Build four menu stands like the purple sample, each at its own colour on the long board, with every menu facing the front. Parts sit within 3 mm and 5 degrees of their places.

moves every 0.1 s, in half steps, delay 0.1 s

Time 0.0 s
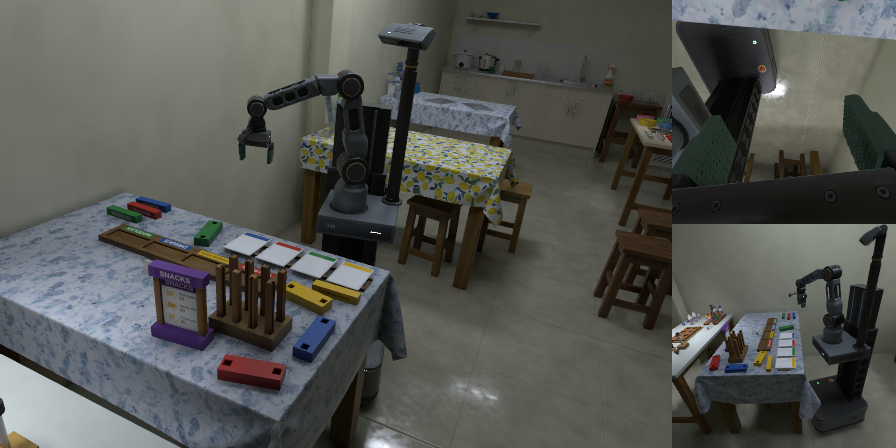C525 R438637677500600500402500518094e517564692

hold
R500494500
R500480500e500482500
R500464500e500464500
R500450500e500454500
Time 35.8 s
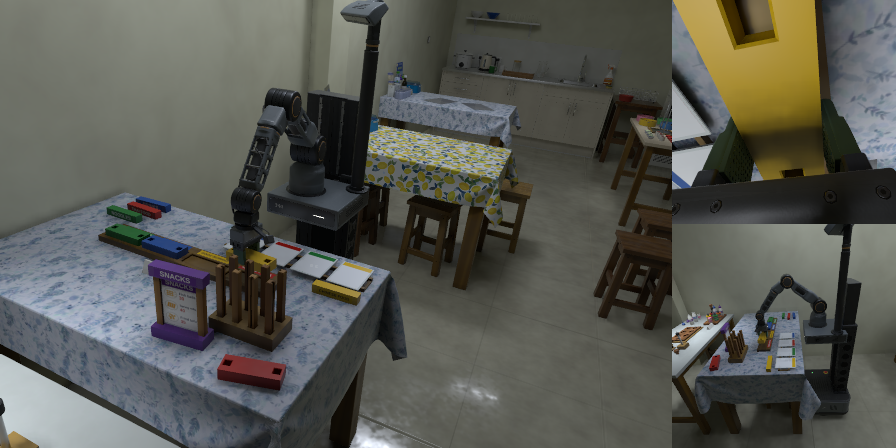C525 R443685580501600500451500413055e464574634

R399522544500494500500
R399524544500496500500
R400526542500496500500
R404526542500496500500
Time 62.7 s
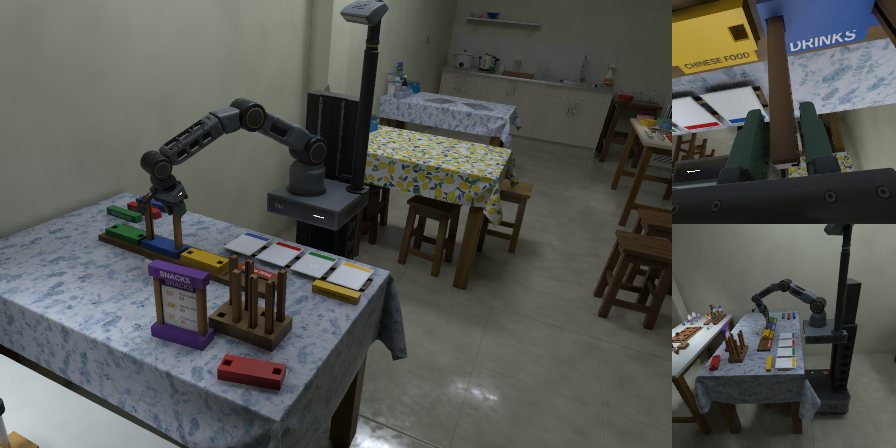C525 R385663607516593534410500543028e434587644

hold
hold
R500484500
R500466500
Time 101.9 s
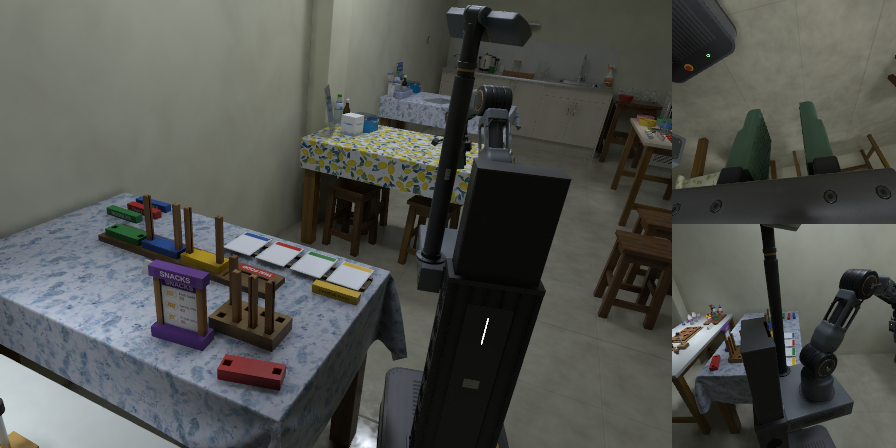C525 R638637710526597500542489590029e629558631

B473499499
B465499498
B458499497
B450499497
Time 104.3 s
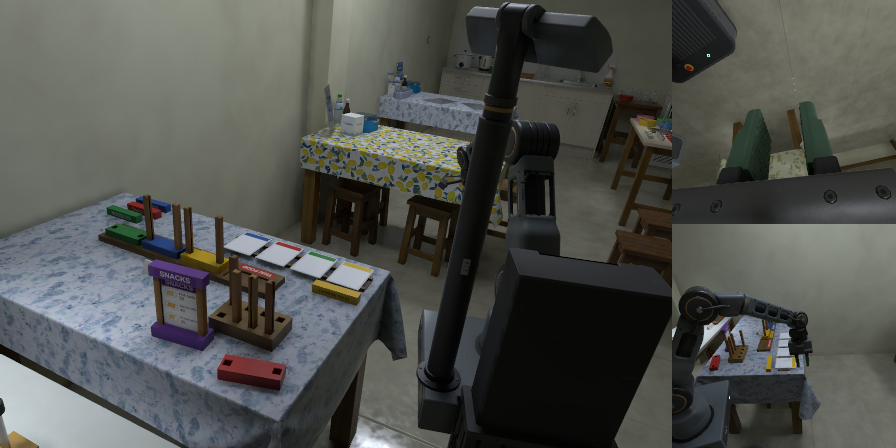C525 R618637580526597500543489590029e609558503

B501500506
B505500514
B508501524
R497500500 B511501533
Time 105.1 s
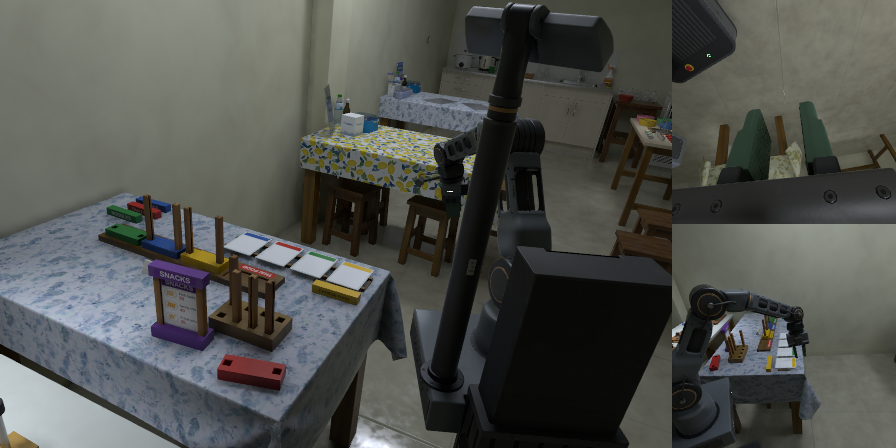C525 R600637587526597503530489595029e603558508

B524502565
B526502569
B528502573
B528503579
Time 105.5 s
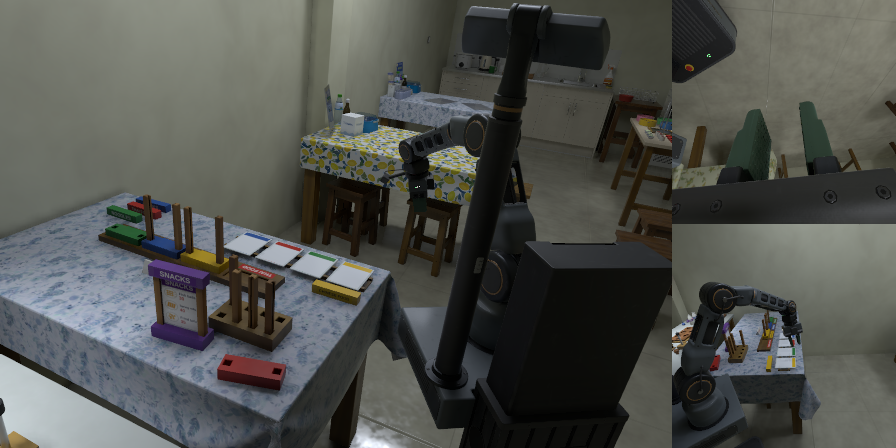C525 R573637593525597508511489599029e592558515

B529503582
R499500498 B530503583
B531503582
B532503585
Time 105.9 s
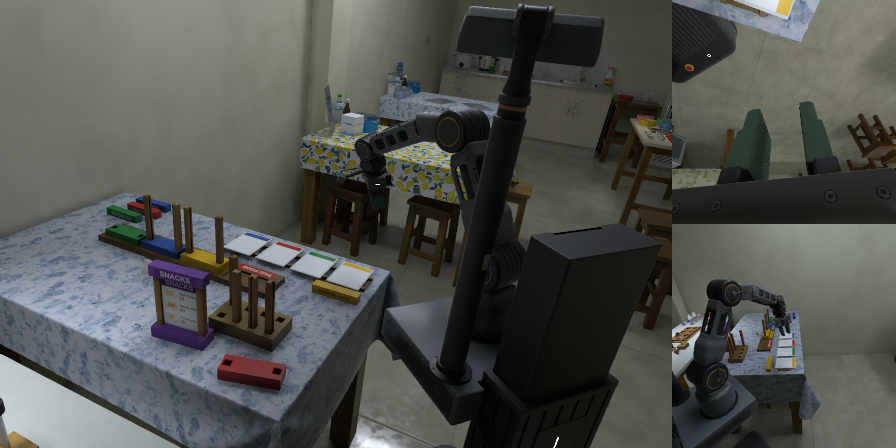C525 R540637592522597514487489598029e577558522

B532503585
B531503584
B530503581
B529503578
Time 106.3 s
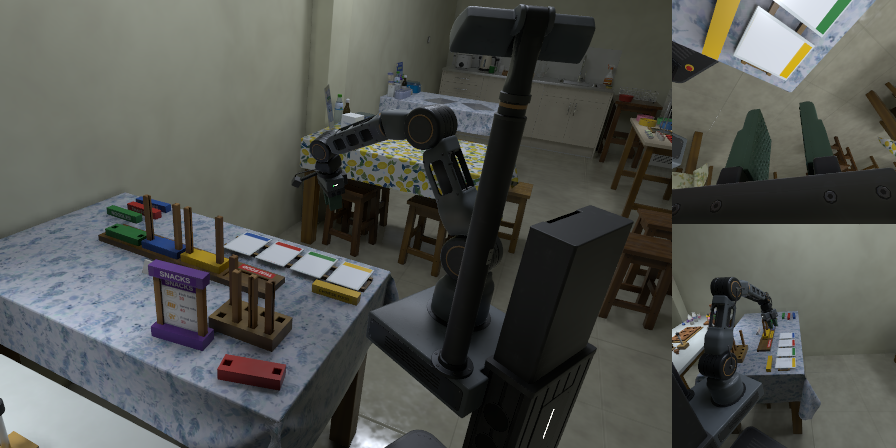C525 R502637582517597519459489591029e555558525

B527503574
B525502570
B524502565
B523502561
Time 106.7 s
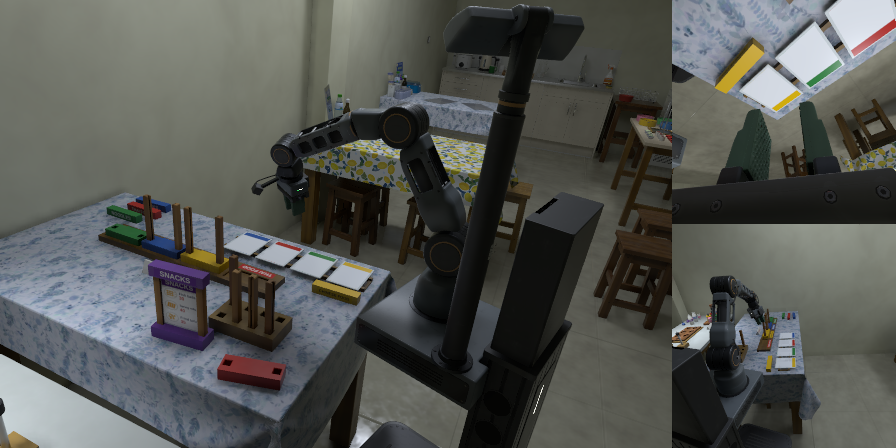C525 R479637569513597522443489582029e544558523

R500500502 B520502557
B517502549
B515502542
B512501534
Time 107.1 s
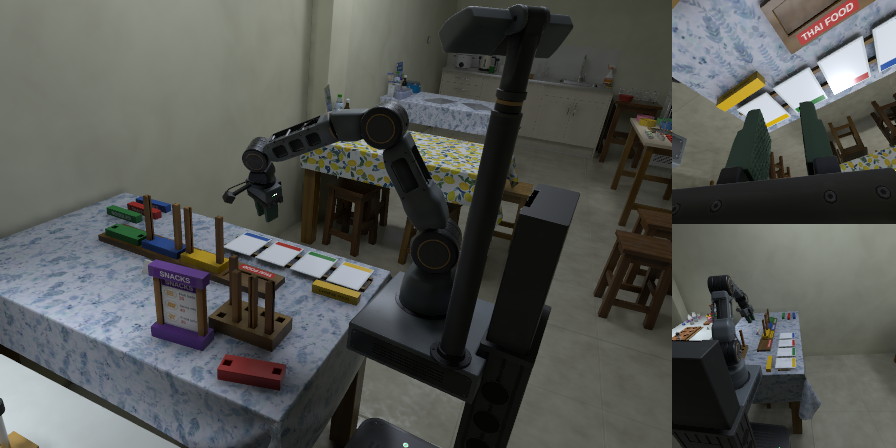C525 R460637554509597524430489571029e530558520

B509501526
R502500501 B506501518
B504501512
R501500503
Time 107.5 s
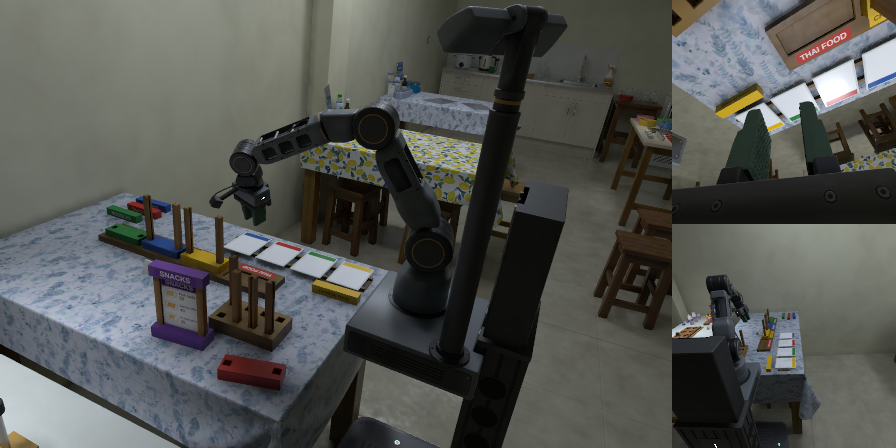C525 R455637549508597525426489567029e527558518

hold
hold
hold
hold
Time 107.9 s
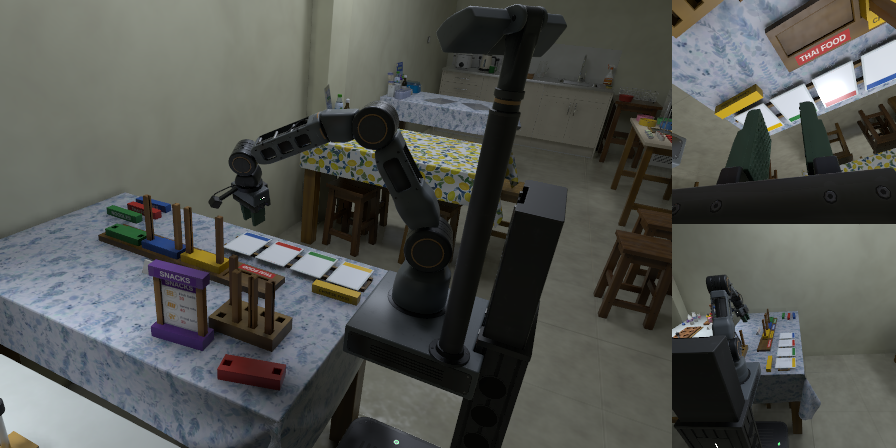C525 R455637549508597525426489567029e527558518

hold
hold
R501504481499506502540 B500500500
R500508459497512501540
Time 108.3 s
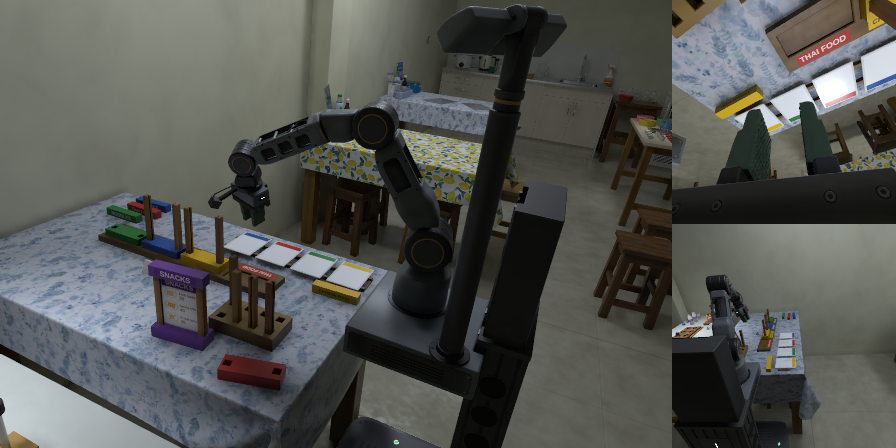C525 R455637549508597525426489567029e527558518

R501514426497520503540
R502520403495526507540
R503522389495530507537
R505522385493532506500
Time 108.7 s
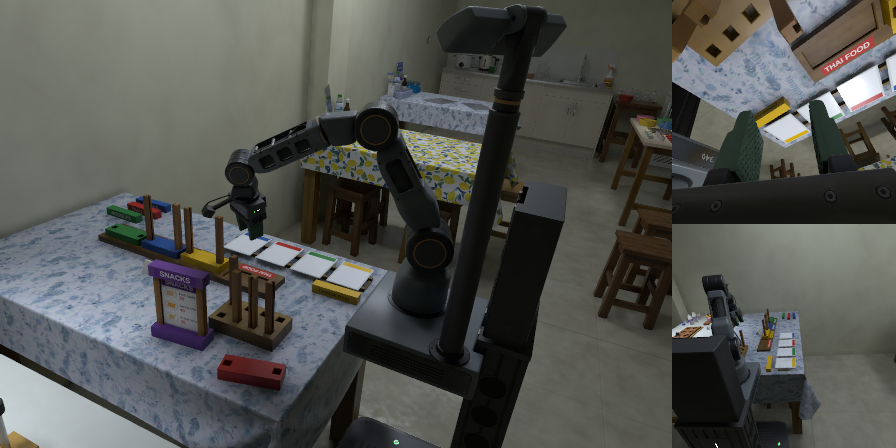C525 R455640532508597521438489578047e527557514

R502522386493532506500
R502522386492532508500
R502522386492532508500
R502524386493532506500
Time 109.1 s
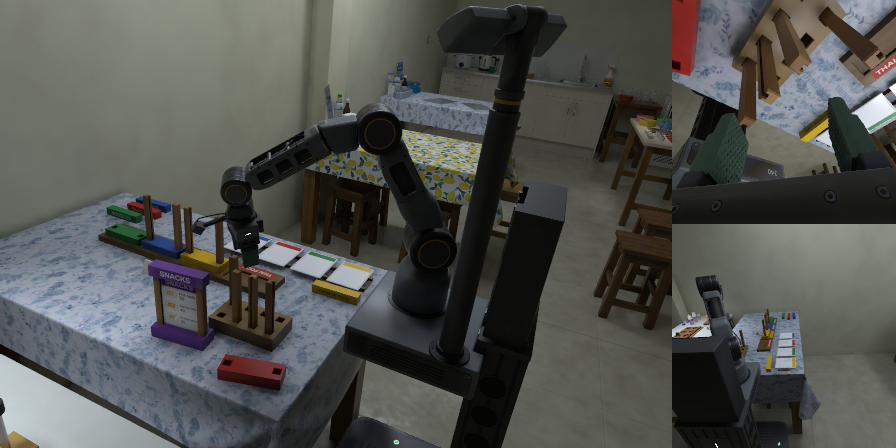C525 R456645508508599515458490590071e527557507

R501530390493532506500
R501538394492532508500
R503560410492532508500
R503582425493532506500
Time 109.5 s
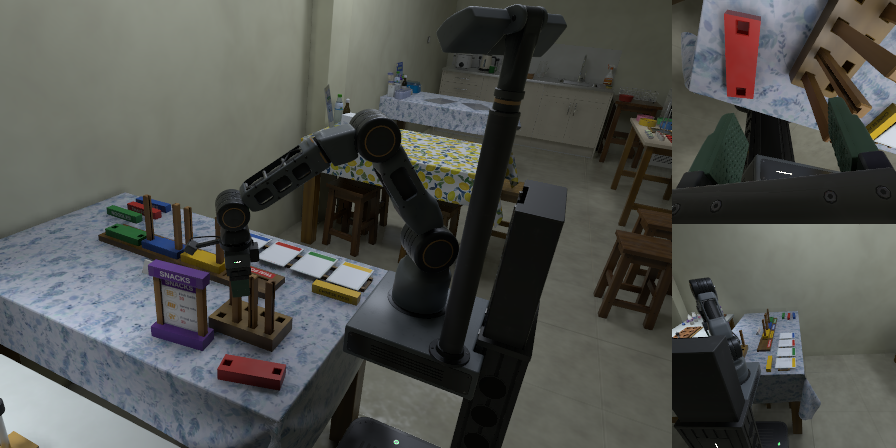C525 R456652486506599509481493598071e524559499

R501602446493532506500
R498608462492532508500
R498606480492530508500
R498598488493528506500
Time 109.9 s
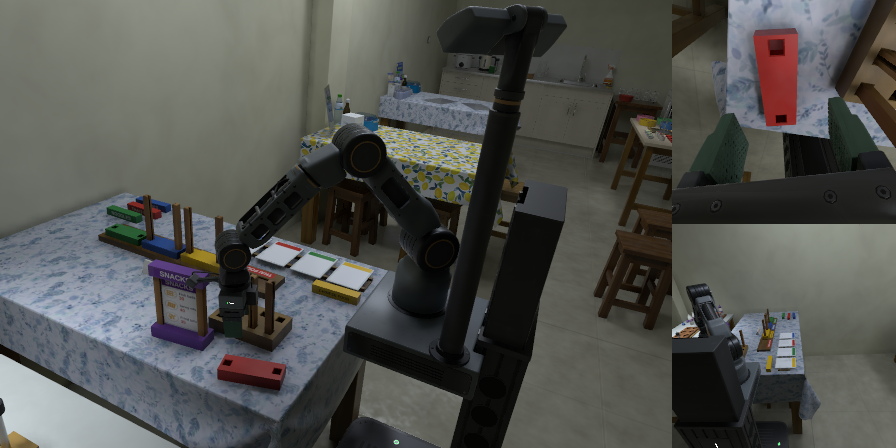C525 R456673475503600503504497600071e517566493

R500574496494520504500
R501546498497512503500
R500520500498506504500
R500506500
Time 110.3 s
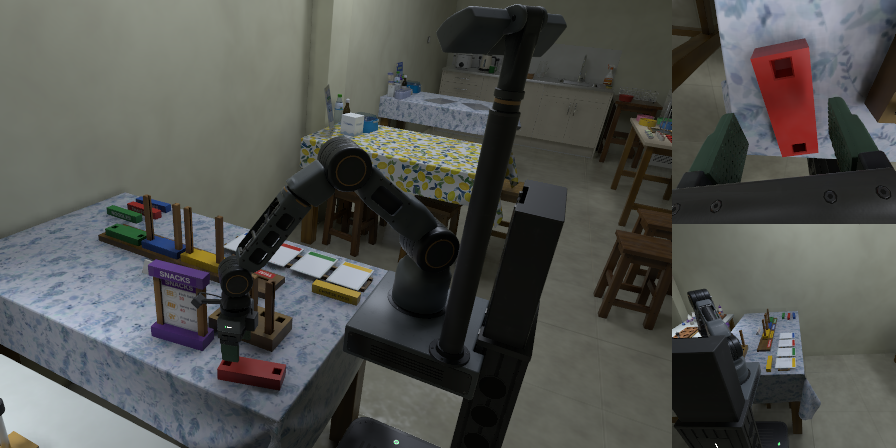C525 R456686474501600500517500598071e510574491

hold
hold
R506518502
R509538504498498499500
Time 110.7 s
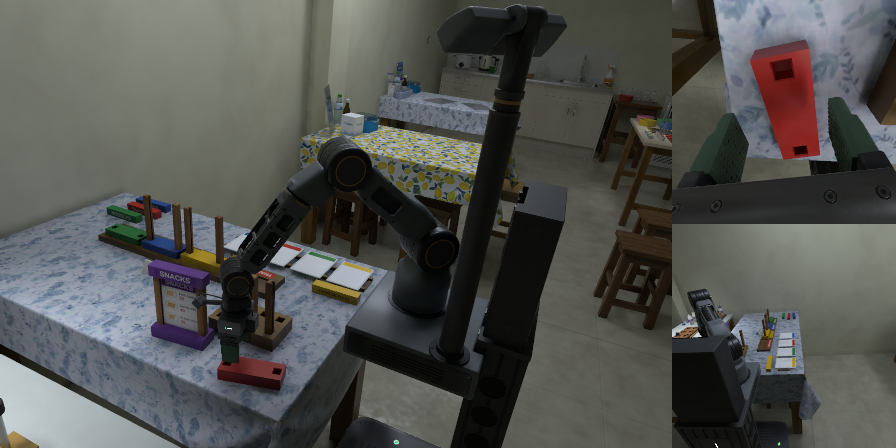C525 R456687474500600500518500598071e510574491

R511558505
R509566504501498498500
R506558502
R500542500500498500460
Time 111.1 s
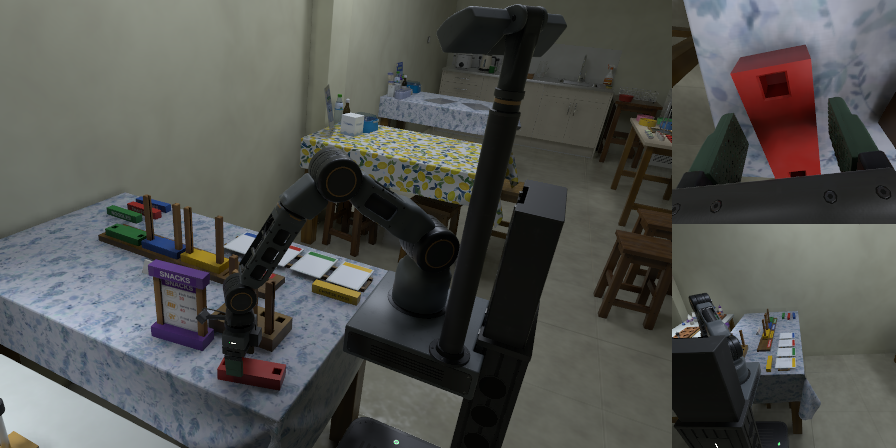C525 R458700475501600500516500599071e504581489

R500524500499500502460
R500512500499500502460
R502504501500500500500
R500500500500500500460
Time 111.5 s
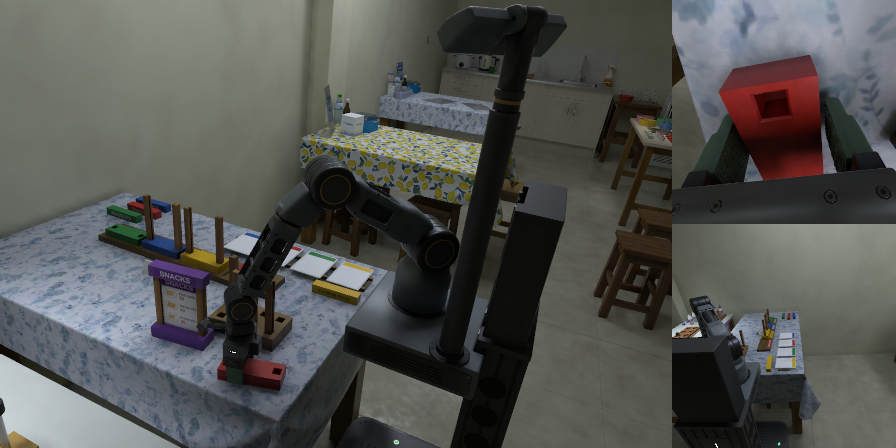C525 R458704475500600499516501599061e503584489

R500500500500500500460
R500500500500500500490
R500500500500500500490
R500500500500500500490
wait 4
R500482500
R500462500
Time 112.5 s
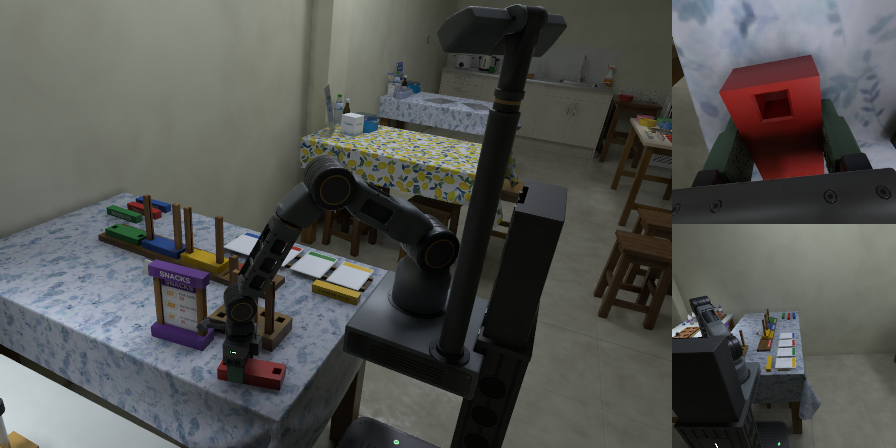C525 R458704475500600500516500599055e503584489

R499432502500502500500
R498408504500504500500
R498390510500506500500
R498384516
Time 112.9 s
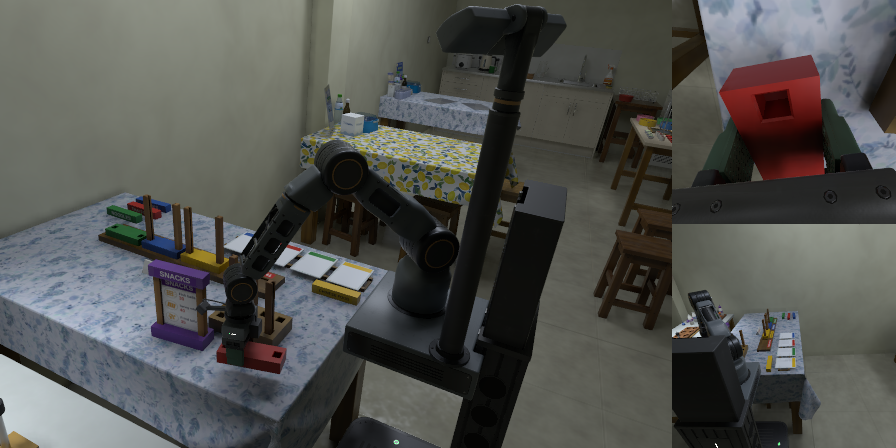C525 R458688475500600499518501598055e508575491

R496384524501506498500
R494388534501506498500
R491392546500506500500
R489398558500506500500
